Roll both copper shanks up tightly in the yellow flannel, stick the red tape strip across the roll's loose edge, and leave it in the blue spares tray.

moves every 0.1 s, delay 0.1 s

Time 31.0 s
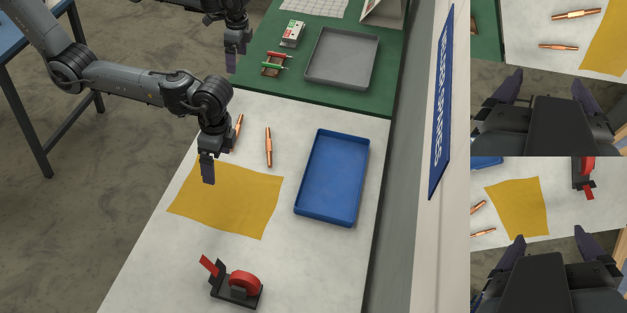C547 R489707434500600500469500405094e406661470 L500714550500600500469500405094e422670594

hold
B500495499
B500483498
B500467496
B500455495
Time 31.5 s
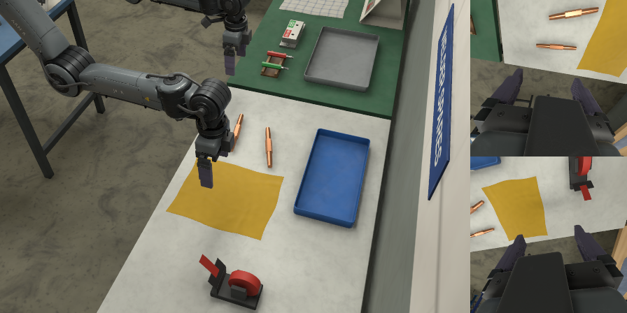C547 R487707427500600500468500405094e403661462 L498714543500600500468500405094e420670587

B500449494
B500451494
B500459495
B500473497
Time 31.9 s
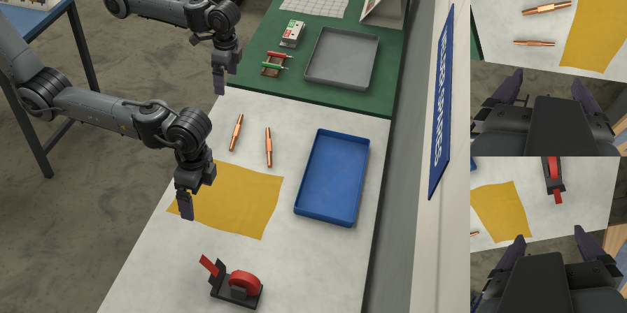C547 R478707406500600500467500406094e397661446 L492714521500600500467500406094e415670570

B500489499
hold
hold
hold
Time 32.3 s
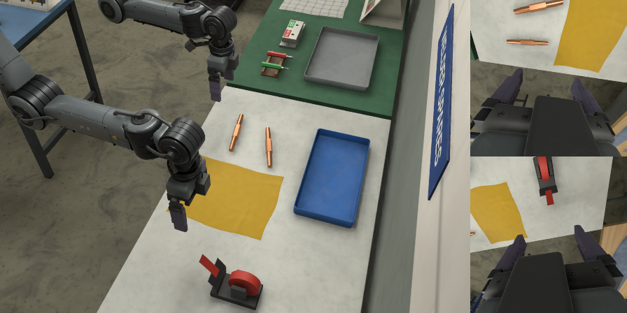C547 R477707402500600500467500406094e394661439 L490714517500600500467500406094e413670563

hold
hold
hold
R500500502499500498460 L501500501499500498460
R500501504498500495460 L503499503498500495460
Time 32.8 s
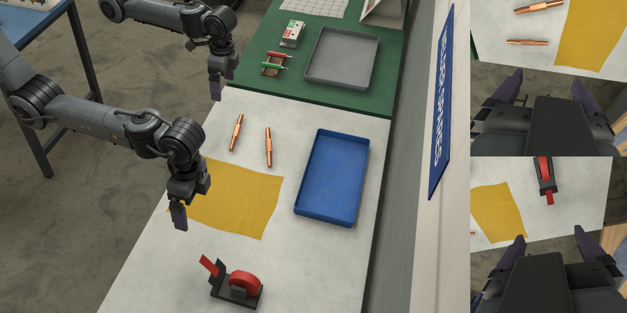C547 R477707402500600500466500406094e394661439 L491714517500600500466500406094e413670564

R499502508497500492460 L504499506497500492460
R500502509497500490500 L505499506497500491500
R500501508497500492500 L504500505497500492463
R500500505498500494460 L504499503498500494500
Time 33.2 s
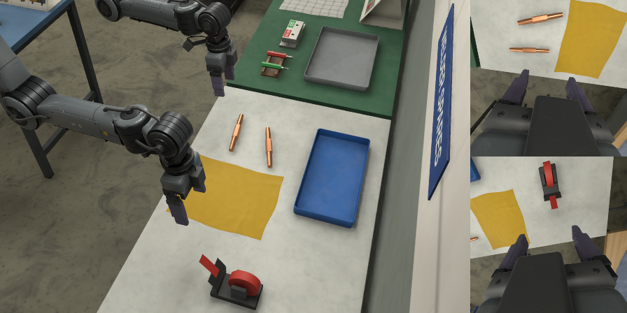C547 R476708406514599495467500406071e387665444 L492713519513599495466500406058e409671569

R500500502499500497460 L502499501499500497500
R500500501500500499467 L501500500
hold
L500500500
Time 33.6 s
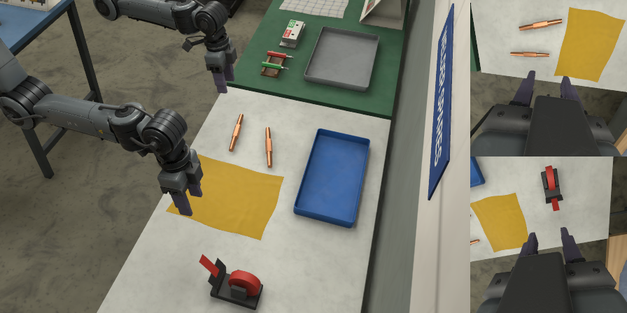C547 R476707406517598494466500406038e385666445 L493713520516599494466500406050e408671570

R500501500
hold
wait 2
R500500501499499500500
R499500503498494500500
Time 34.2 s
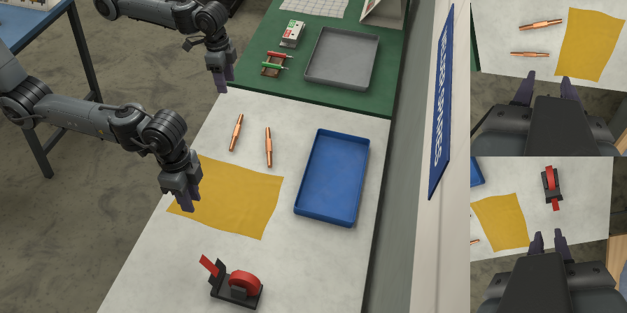C547 R476708406517598494467500406024e385666445 L493713520516599494466500406050e408671570

R498502507496485501500
R498503513494474501500
R497504518492465501500
R496505523491459502500
